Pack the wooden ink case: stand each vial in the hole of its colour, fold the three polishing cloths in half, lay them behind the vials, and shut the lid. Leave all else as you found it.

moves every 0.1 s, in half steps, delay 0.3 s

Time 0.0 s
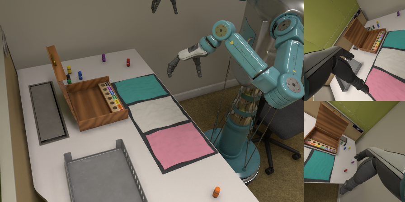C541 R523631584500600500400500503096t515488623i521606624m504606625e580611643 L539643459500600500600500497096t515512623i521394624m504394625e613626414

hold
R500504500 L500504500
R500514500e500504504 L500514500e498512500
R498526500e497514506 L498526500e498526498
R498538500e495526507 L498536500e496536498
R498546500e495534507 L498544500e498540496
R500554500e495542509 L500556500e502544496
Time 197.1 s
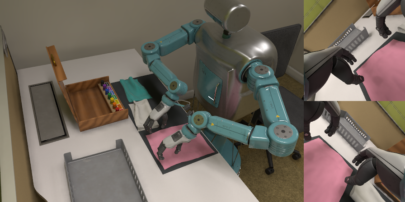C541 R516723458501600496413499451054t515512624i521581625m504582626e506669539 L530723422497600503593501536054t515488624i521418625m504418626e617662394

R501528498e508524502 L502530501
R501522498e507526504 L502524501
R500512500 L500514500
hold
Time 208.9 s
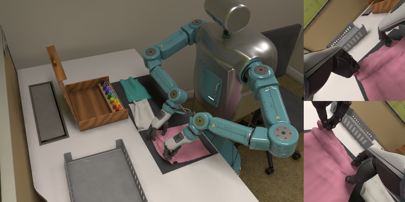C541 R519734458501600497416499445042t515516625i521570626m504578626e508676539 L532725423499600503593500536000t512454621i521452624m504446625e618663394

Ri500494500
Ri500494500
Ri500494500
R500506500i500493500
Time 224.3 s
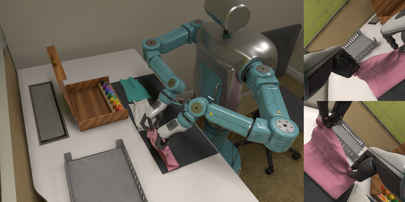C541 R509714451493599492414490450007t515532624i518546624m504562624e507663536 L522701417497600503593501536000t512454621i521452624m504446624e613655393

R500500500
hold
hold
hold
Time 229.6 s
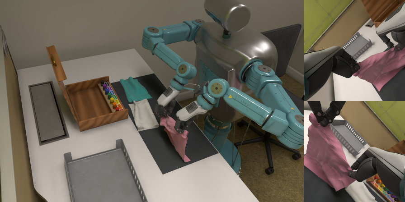C541 R524701458503600497414501450006t515532624i518546624m504562624e506647535 L539687425500600504593499536000t512454621i521453624m504446624e623650393

R481518492496500507500e500526500 L478520489498498508500
R483518493496500507500e499526502 L480520490496498507500
R485518493495500509500e499526502 L480520492496500507500
R485518493495500509500e500526500 L480522492498500508500
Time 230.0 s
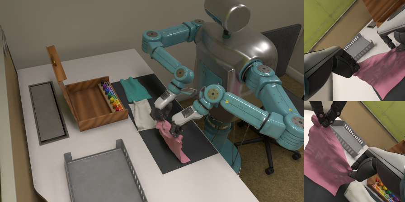C541 R520705457498600495414496450006t515532624i518546624m504562624e506652536 L534691423495600502593504536000t512454621i521453624m504446624e622652393

R485516493495500509500e501524502 L480522490497500510500t507480490m500508496
R485516493495500509500e501524502 L482522490497500510500
R487516494496500507500 L480520492498500508500
R485518493496500507500 L480522490498500508500i498515492m501509496
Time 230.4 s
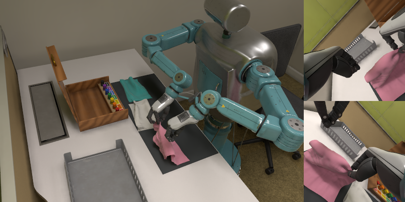C541 R516709455492599492414489450006t515532624i518546624m504562624e506658536 L530695421490599500593510536000t512452620i521454623m505448624e621654393

R485518493493502508500 L480522490495500509500
R487518494493502508500e504524501 L481522492496500507500t506483492i498513493
R487518494495500509500e503530503 L481522492498500508500t505490495i499508496m500506497
R485520493496500507500e503530503 L481524492498500508500t503497499i500503499m500503499
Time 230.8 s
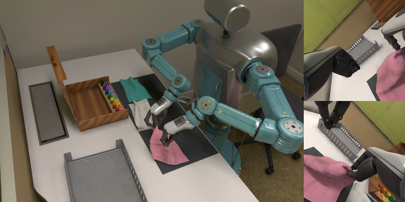C541 R512712453486598488415482451006t515532624i518546624m504562624e506662536 L525700419483598497592517536000t512452620i521454623m504447625e620657393

R483520493496500507500e505528504 L484526491498500508500t502505501i501498501m500500501
R483522493496500507500e505528504 L484526491498498508500t502506502i501497502m500499501
R485522493496500507500e505528504 L483526493498500508500
R485522493496500507500e506526502 L483526493498500506500
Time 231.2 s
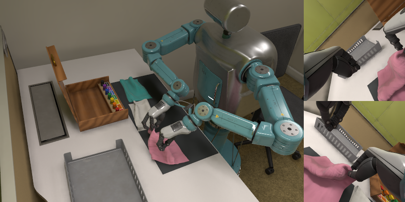C541 R510716452481597485416476452006t515532624i518546624m504562624e507667537 L521705417478598495591522535000t512453621i522453624m503447625e619659393

R485522493496500507500e506520502 L485526493496500505500m500500499
R487522494496500505500 L485526493496500507500t502490496i499508497m501505498
R487522494496500505500 L485528493498500506500t504479490i498516493m501508496
R487522494 L487528494498500506500t504477489i497516492m501509496
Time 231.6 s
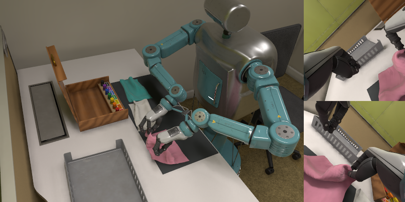C541 R506720450476595482417470453006t515532624i518546624m504562624e508672537 L517710415474596494590527535000t513458622i523450626m503446626e617662394

R489524495e504502495 L491528495t504486494i501511495m500505497
R491524495e504498493 L493528496499500504500t505494497i505504498m500503498
R491520495e504500495 L493526496499498504500t503503500i503498501m500499500
R493516496e504502495 L494522498499500504500t501507502i499493503
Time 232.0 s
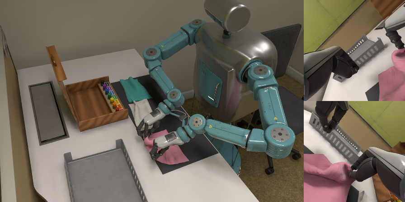C541 R503725449472594480418466453006t515532624i518546624m504562624e509675537 L514716414470595492588531535000t509455621i517453624m504448625e615665394

R496510499 L496512499499500502500
Li500498501
R500500500 Lt501496499i500503499m500502499
Lt502484493i498512495m501506497
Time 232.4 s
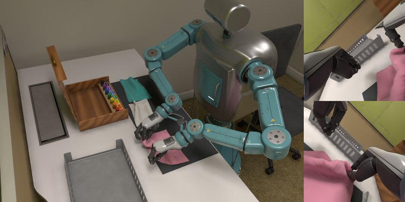C541 R501729448473594480418466453006t515532624i518546624m504562624e510675536 L512721413467594491587534535000t512456621i523452625m503447625e614668395

Lt504474487i497518491m501510495
Rt501508498i502498499m500502500 Lt503479489i497514493m501508496
Rt501499500i502511502m500505501 Lt503489495i499507497m501505498
Rt500493500i502522501m500507501 Lt504497498i504501500m501502499
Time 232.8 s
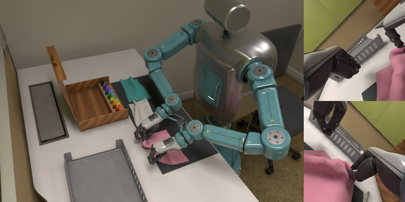C541 R501730448473594480418466453006t515532624i518546624m504562624e510675536 L512722413467594491587534535000t513454620i524454624m504449624e614668395

Rt500491501i501521501 Lt503505501i505496502m500501500
Lt500507502i501494502m500499500
hold
Rt500498500
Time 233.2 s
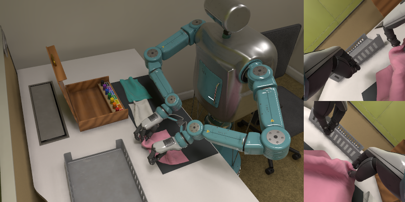C541 R501730448473594480418466453015t515531623i520555625m504566625e510675536 L512722413467594491587534535000t512453620i523456624m504447625e614668395

Lt501502501m500501500
Lt502496499i501500500m500503499
Lt503484494i499508497m500507497
Lt504475487i498515493m501510495
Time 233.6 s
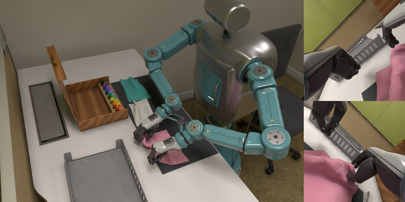C541 R501730448473594480418466453030t515524624i521569626m504569625e510675536 L512722413467594491587534535000t511459621i523453625m504447625e614668395

Lt503483492i498509496m501507497
Lt502493496i501502499m501504498
Rt500499501 Lt502501500i503497501m500502499
Lt500507502i501492503m500499500
hold
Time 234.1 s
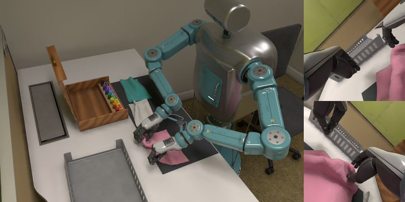C541 R501730448473594480418466453030t515524624i521569626m504569625e510675536 L512722413467594491587534535000t512453619i523458623m504448625e614668395

hold
Rt500501500 Lt501497499i499502499m500502499
Lt503484494i497511495m501506497
Rt500501499 Lt505474488i496517491m501510495
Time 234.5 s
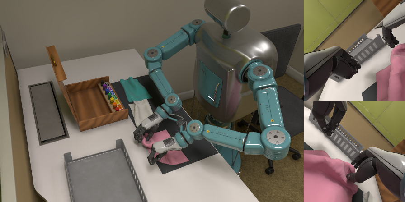C541 R501730448473594480418466453031t515523625i521569626m504569625e510675536 L512722413467594491587534535000t512457621i524451625m504447625e614668395

R500498500t500502499i500498499m500499500 Lt504478489m501508495
R499490502503500497500i500498500 L500500500501500496500t503493496i499503498m500501498
R499484502504500495500m500498500e497498503 L502498501502500492500t502512502i504484504m500490501
R499480502504500493500t500499500i500501500m500500501e496502505 L502496501505500491500t501523504i504474506m500490501
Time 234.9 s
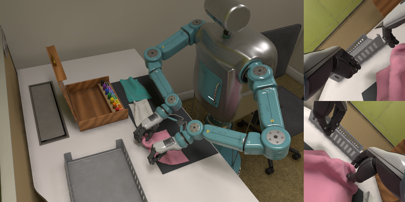C541 R501730448473594480418466453030t515524625i521569626m504569625e510675536 L512722413467594491587534535000t513452619i523456623m504448625e614668395

R501482502505500491500t500505499i500497499m500499500e496502505 L502498501505500491500t501523504i502478504m500490501
R500484500504500493500t501511498i500493498m500497499 L502498501502500492500i500488500m500492500
R498486499504500493500t500499501i500501501m500499500 L504498501502500492500t501505501i499497499
R498488499504500493500t500496501i500503501 L504498501503500490500i499499499
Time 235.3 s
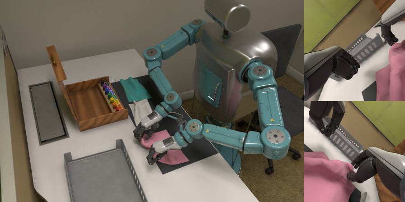C541 R501727448476595482417470453027t515525624i521568625m504568625e509675537 L513722413471595493589530536005t512461621i524443627m504440625e614667395

R498492501505500491500 L502500501503500490500t501500501i499500499
R496494501505500491500m500501500 L501498502504502493500i499501499
R496494501504500493500 L501498502504502493500t501499501m500501500
R496496499504502493500 L502500501503500490500
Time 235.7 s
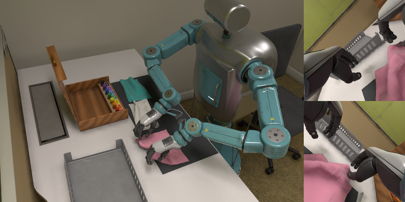C541 R501724448481597485416476452024t515528624i521567625m504567625e508673537 L514721413477597495590523536028t513475623i523431627m504432625e613666395

R496498499505502491500 L502500501503500490500t502499501i499501500
R498498499505500491500 L502500501502500492500e492488500
R498496499504500493500e499486498 L504500501502500492500t501500500
R496496499504500493500 L504500501505500491500
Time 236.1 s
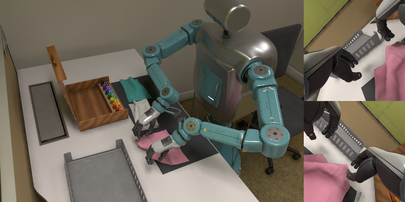C541 R501723449487598489414483452026t515526624i521568625m504567625e508672537 L514721414483599497592517536027t514474624i522432626m504432625e611665394

R496496499504500493500 L504502501505500491500
R496498499505500491500 L502502501502500492500
R496498501504500493500 L502502501502500492500
R496498501504500493500 L502502501502500492500
